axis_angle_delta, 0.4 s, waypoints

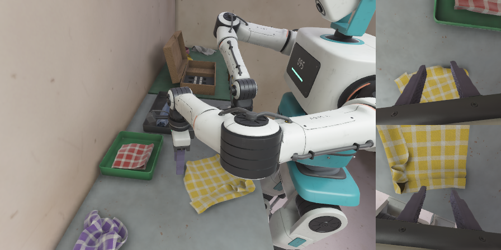R 277 16 83, -5 0 -100, 30 -95 -1, 53. L 476 111 83, 0 0 -100, 26 -97 0, 53. Base. Camera 408 623 624, 7 -81 -58, -99 -12 4

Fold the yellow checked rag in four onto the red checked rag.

right position: 1.0 5.7 -3.9; rotation: 0.04 -0.24 0.97 13.3
left position: -4.0 3.0 -5.0; rotation: 0.00 -0.01 1.00 6.7
base: 0.0 0.0 0.0
